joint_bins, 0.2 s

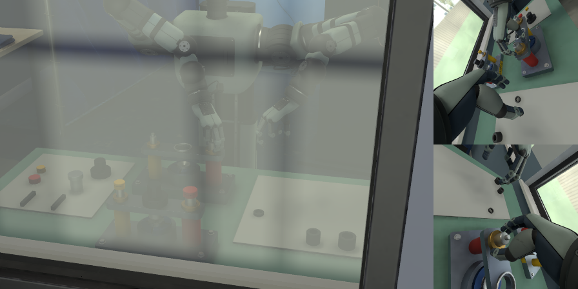R joints 126 5 61 110 38 9 -24, 452 82 140, 1 0 -100, 77 64 1, 40, tips 12 12 105, 20 64 106, 6 65 106, -8 36 47. L joints 146 64 37 117 41 -21 -87, 452 247 172, 0 0 -100, -59 81 0, 56, tips 12 -5 105, 20 -73 105, 5 -73 105, -9 -34 55. Torso joints 736. Base. Camera 1944 450 844, -88 -21 -42, -23 97 -1

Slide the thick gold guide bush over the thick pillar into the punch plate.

138 131 133 128 131 117 130 141 128 125 128 128 132 128 128 131 128 128 127 130 128 128 128 128 128 128 128 178 128 128 128 128 128 128 128 128 128 128 128 128 128 128 128 128
